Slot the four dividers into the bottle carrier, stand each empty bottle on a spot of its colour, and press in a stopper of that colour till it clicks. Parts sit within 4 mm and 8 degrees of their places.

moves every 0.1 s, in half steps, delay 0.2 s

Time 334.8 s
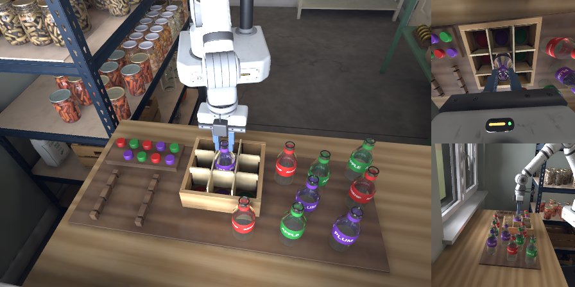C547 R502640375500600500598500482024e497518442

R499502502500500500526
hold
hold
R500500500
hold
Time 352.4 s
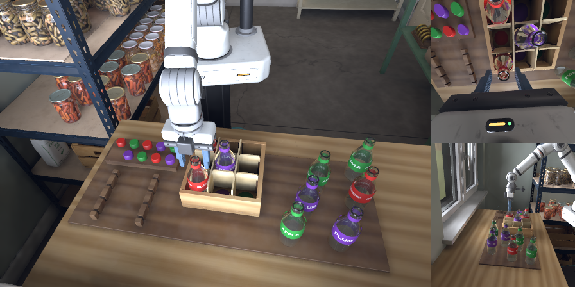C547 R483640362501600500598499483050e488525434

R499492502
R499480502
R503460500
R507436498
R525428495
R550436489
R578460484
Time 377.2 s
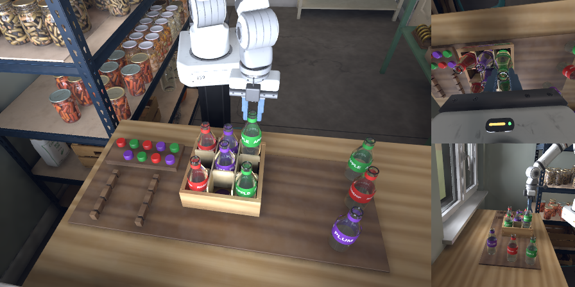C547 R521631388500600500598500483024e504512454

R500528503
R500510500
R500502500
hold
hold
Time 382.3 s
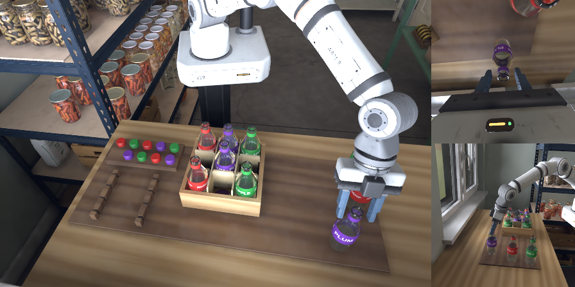C547 R569643324495595470598500483050e533557420

R500498500500500500460
R500498500500500500464
hold
hold
hold
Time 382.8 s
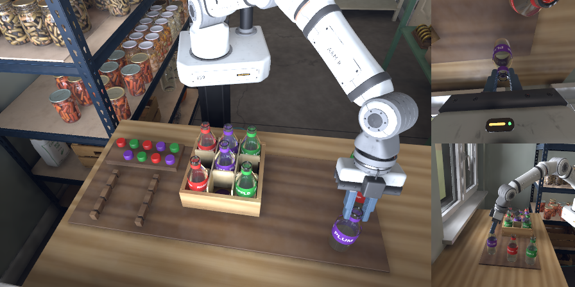C547 R569643324495595470598500483024e533557420

R500498500
R500486500
R497468503
R486438507
R472418516500502500500
R451410525500506500500
R432414532500510500500
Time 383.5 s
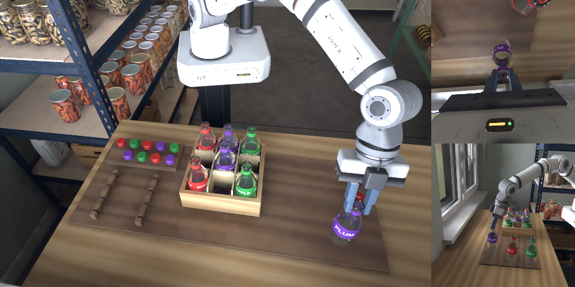C547 R566632326495595470598500482024e531550423

R420422538500510500500
R415430541500510500500
R412434541500510500500
R410436543502510501500
R409438542502510501500
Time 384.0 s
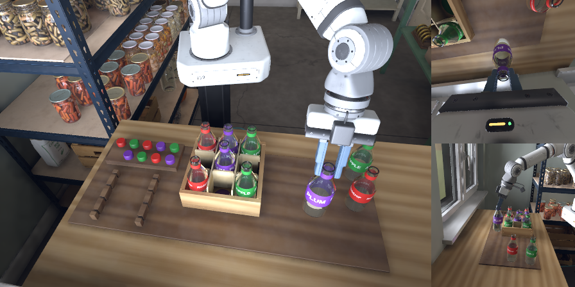C547 R544611336492595471596500473024e519529435

R409440542500510500500
R408442543500510500500
R405446546500510500500
R402456547500510500500
R402468547502510501500
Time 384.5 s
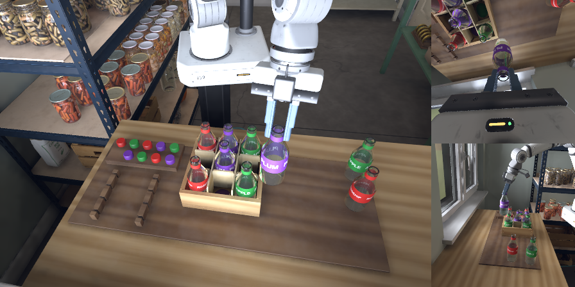C547 R522598347490595472594500465024e506515449

R406492545502510501500
R417518538500508500500
R442552527500506500500
R466572516
R486568507
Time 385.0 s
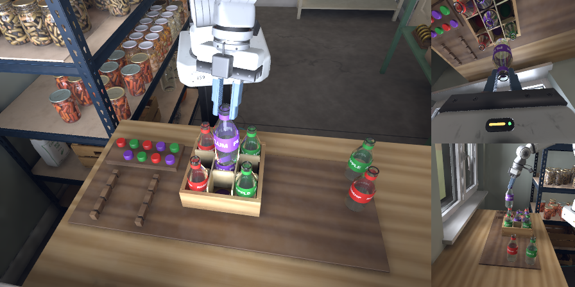C547 R499601358488595473591500458024e497509459

R497546503
R500526503
R502512501
R500504500
hold
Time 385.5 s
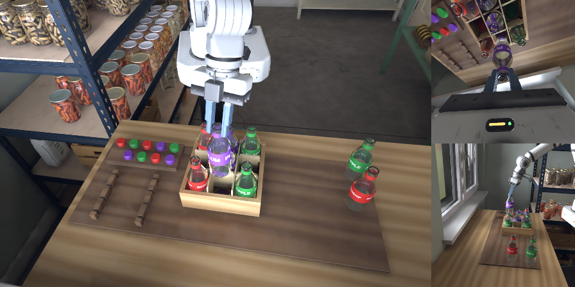C547 R499611358488595473591500458024e497510455

hold
hold
R500510500
R500526500
R500550500500502500500
R500566500
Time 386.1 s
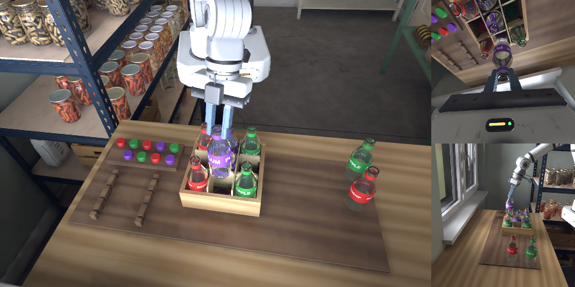C547 R498615358488595473591500458024e497511454

R500576500
R500580503
R500576503
R502566501
R500546500
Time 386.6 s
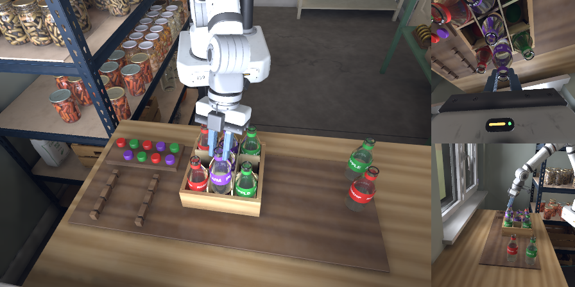C547 R498633358487595473590500457024e499517444

R499526502
R499510502
hold
hold
R500502500502500501526
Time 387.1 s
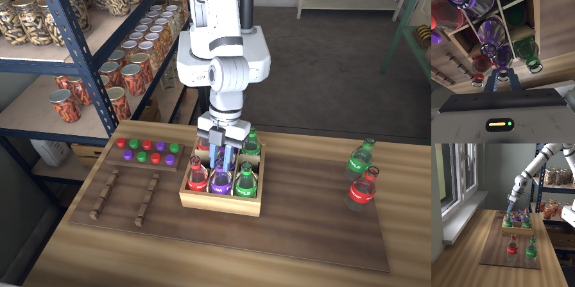C547 R498640358487595473590500457024e499520441

hold
R499502502500500500500
hold
hold
hold
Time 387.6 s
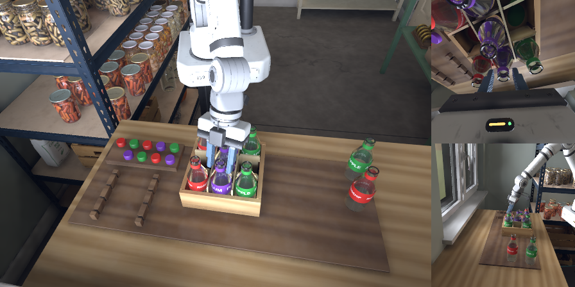C547 R498640359487595473590500457050e499520440

R500498500
R500486500
R500470500
R500444500
R504428498
R520430498
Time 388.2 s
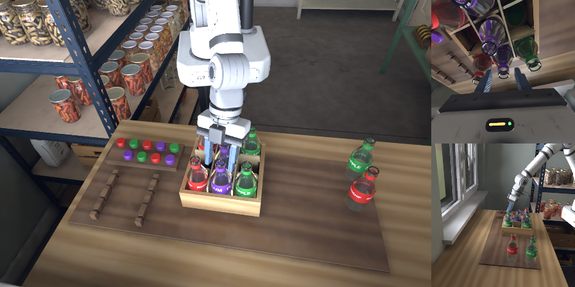C547 R498635358487595473590500457050e499517444

R544448497503500500500
R575472494506500499500
R597490492508500496500
R610504492509500495500
R612508493512500495500
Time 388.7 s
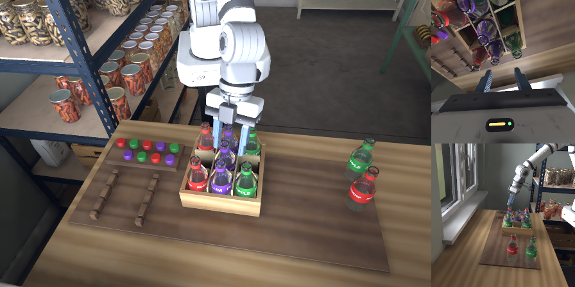C547 R510623357488596475590501457050e504516447

R612510493512500495500
R613510492511500493500
R613510492511498493500
R612510493511500493500
R612510493509500495500
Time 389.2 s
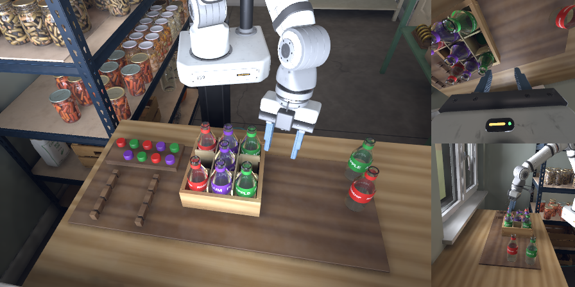C547 R542625355493599486591501457050e517524440

R612510493509500495500
R612508493512500495500
R610510492512500495500
R606512491509500495500
R596516493507500495500
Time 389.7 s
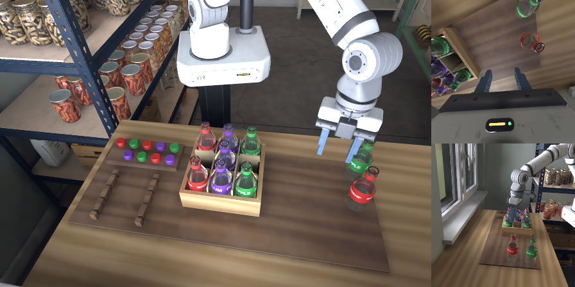C547 R568627353497600495590501457050e531539432

R569518497504500495500
R541520497
R520514498
R508510499
hold
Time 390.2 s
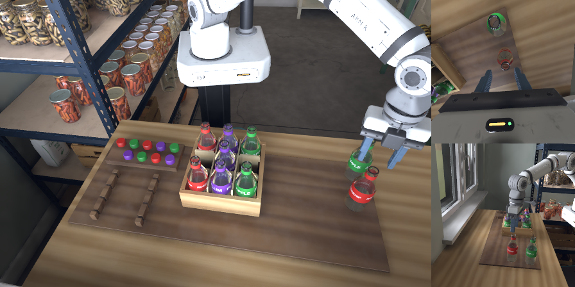C547 R587632351499600500590500457050e540551428

hold
hold
hold
R499508502
R499518502
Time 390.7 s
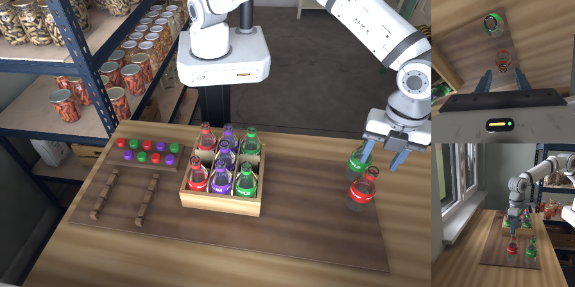C547 R588633351500600500590500457050e540551428

R500534500
R500544500
R500540500
R500528500
R500514500
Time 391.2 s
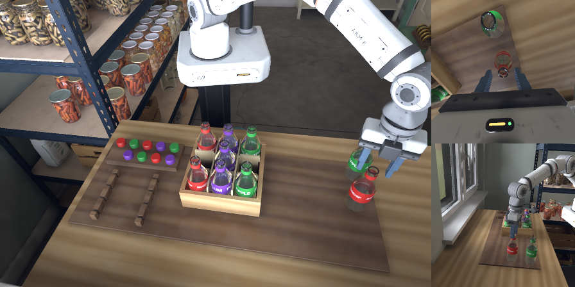C547 R588642351500600500590500457050e541554426

hold
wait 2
R500498500500498500460
R500498500500498500460
R500500500500500500460
R499500502500500500460
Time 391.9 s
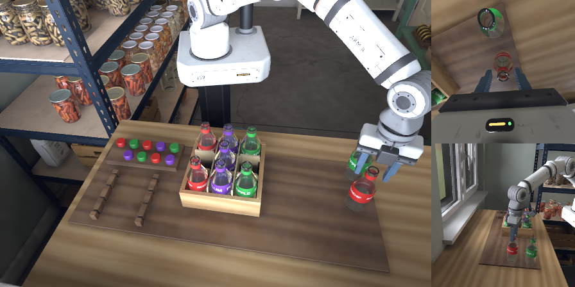C547 R588643351500600500591500458041e541555426

hold
hold
R500498500
hold
R500492500
R500478500
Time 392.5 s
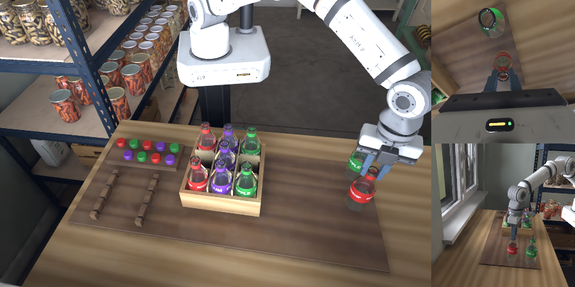C547 R588643351500600500591500458024e541555426

R487458503
R467438509
R440430516
R420432522
R406440524
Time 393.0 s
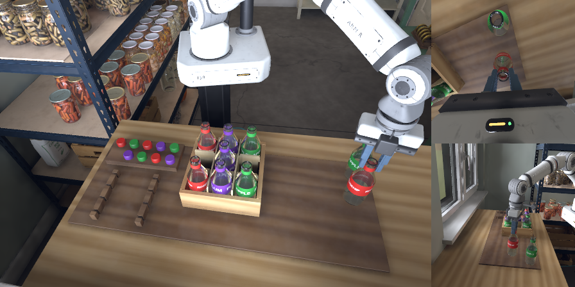C547 R581632353500600500591500458024e536545429

R403446524
R402448525
R403448524
R403446524
R403446524
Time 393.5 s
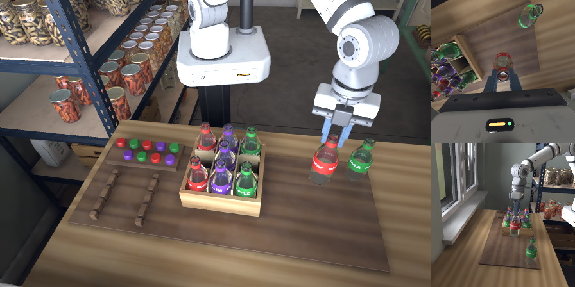C547 R556618359500600500591500458024e521526439

R403446527
R403448527
R403448524
R401448523
R400450524
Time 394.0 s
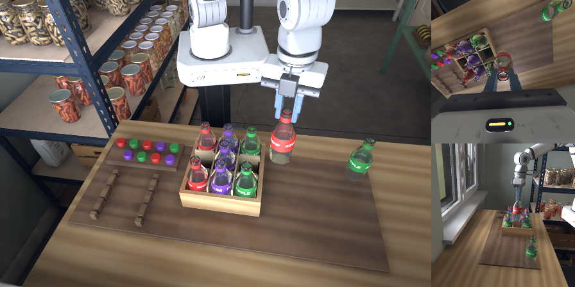C547 R531605366500600500591500458024e507514450

R400454527
R399460526
R396468526
R396484526
R402506525
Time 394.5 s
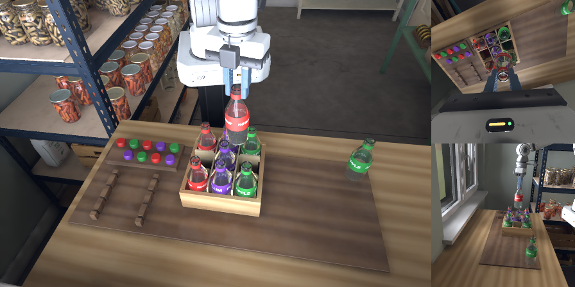C547 R501593374500600500591500458024e496508461

R421536521
R446566512
R471574507
R489564504
R497542503
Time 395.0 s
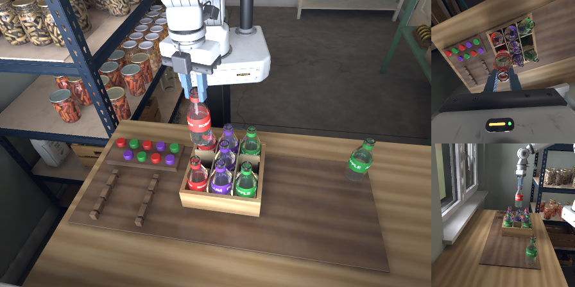C547 R486605378500600500591500458024e490507462

R500522500
R500508500
hold
hold
hold
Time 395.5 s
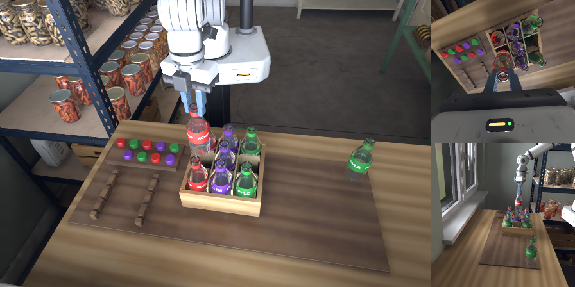C547 R486611378500600500591500458024e490508459

hold
R502512501
R502528501501500498500
R500548500
R498564499500502500500
R500578503
R502580501
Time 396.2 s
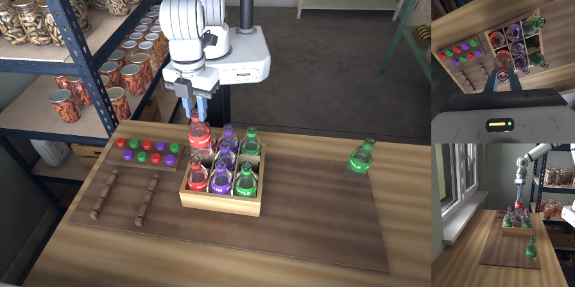C547 R486619378500600500591500458024e490511455

R500576500
R500566500
R500546503
R500526503
R499510502
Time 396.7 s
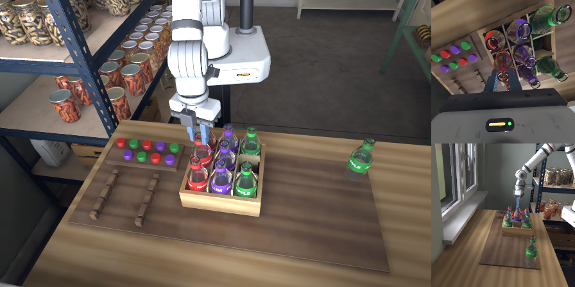C547 R486639378500600500590500457024e490516445

hold
R500500500
hold
R500502500500500500526
hold
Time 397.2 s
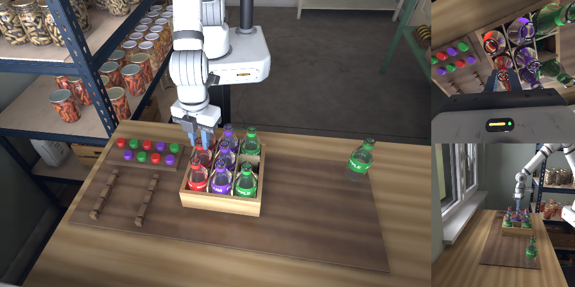C547 R486640378500600500590500457024e490517444

hold
hold
R500498500
hold
R500496500
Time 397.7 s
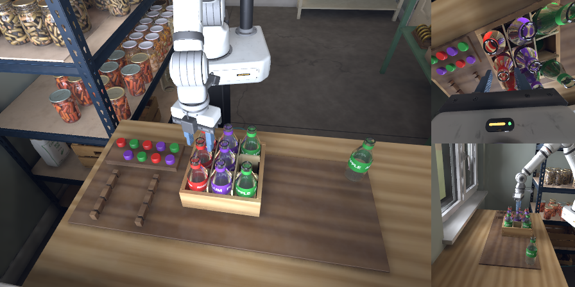C547 R486641378500600500590500457050e490517444

R500486500
R500470500
R504440501
R513418500
R538414500
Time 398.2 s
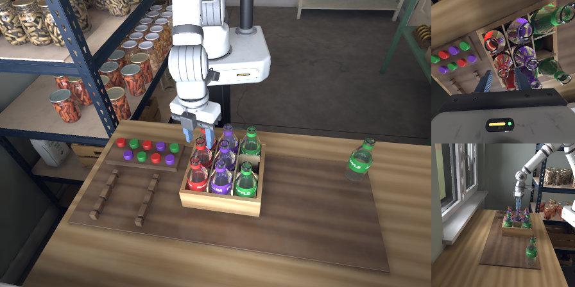C547 R486634378500600500590500457050e490515448

R567426498
R592448498
R607470499
R612490499
R613504497
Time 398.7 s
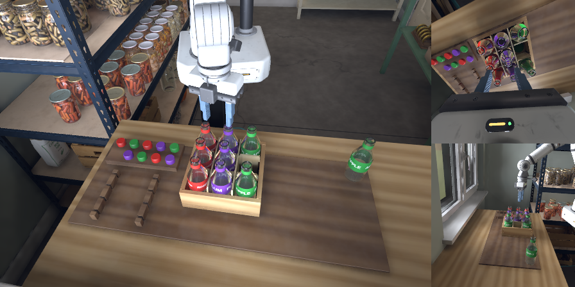C547 R504618378500600500590500457050e497510456

R613512497
R615516499
R613516497
R612516499
R612516499
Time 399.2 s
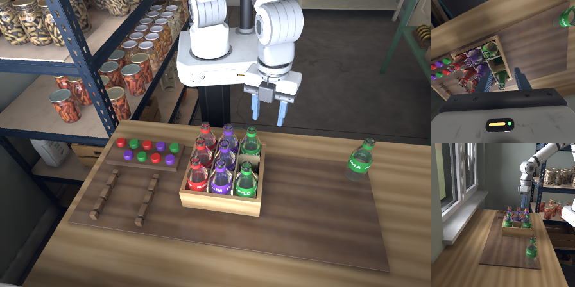C547 R534620377500600500590500457050e509514452

R612516499
R613516497
R613516497
R612516499
R612518499
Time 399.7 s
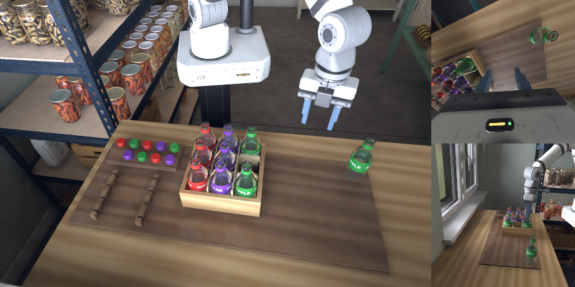C547 R564624376500600500590500457050e524522447

R609520499
R604522500
R581524499
R555524499
R527518499
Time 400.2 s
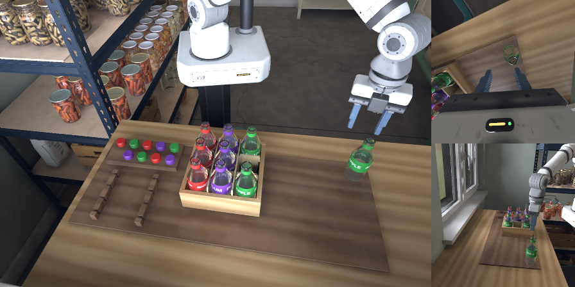C547 R591630375500600500590501457050e539534442

R510512500
R502504501500498500500
hold
R500500500500500500500
hold
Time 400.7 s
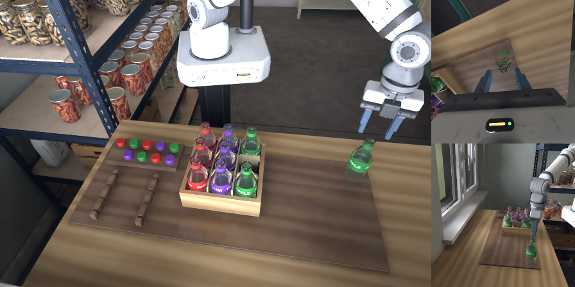C547 R595633375500600500591500458050e542536441

hold
R498508499
R498520499
R500536500
R500544500
R500540500
R500528500
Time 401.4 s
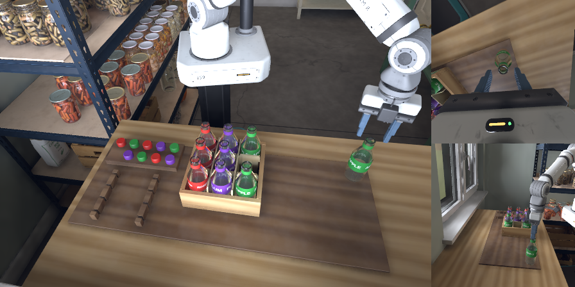C547 R595639375500600501591500458050e543539439

R499514502
hold
R500498500
hold
R500500500500500500460
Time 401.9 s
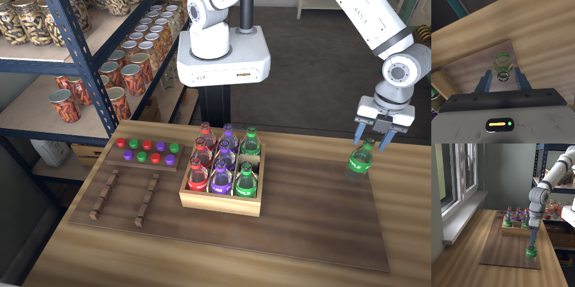C547 R595643375500600500591500458050e544541439

R500500500500500500460
R500500500500500500460
R500498500500500500460
R500498500498500499463
hold
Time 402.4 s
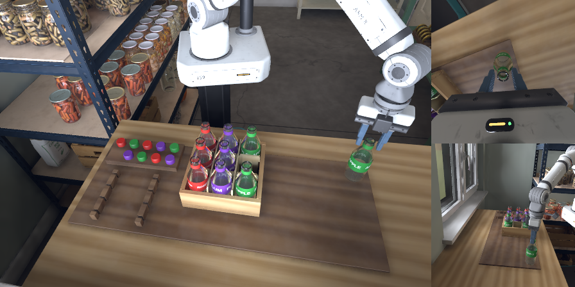C547 R595643375500600500591500458025e544541438

hold
hold
R500498500
R499486502
R494470501
R474450500
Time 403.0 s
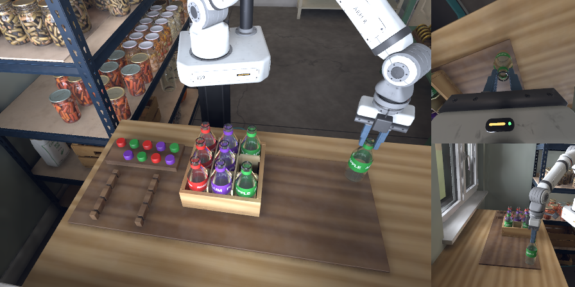C547 R595642375500600500591500458024e543540439

R448436497
R421436495
R404444497
R394452496
R393454495
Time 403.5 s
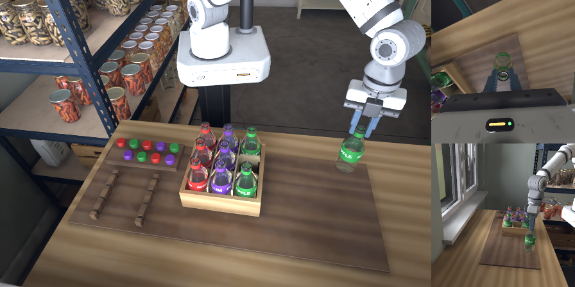C547 R577627374501600500591499458024e533528443

R393456495
R393456495
R393456495
R393456495
R394456496
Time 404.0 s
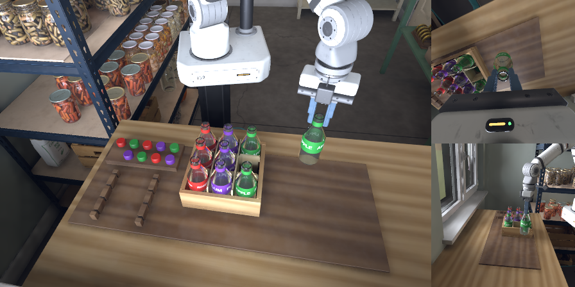C547 R552617373501600500591499458024e517517449

R396456495
R396464495
R400476496
R423496496
R450512498
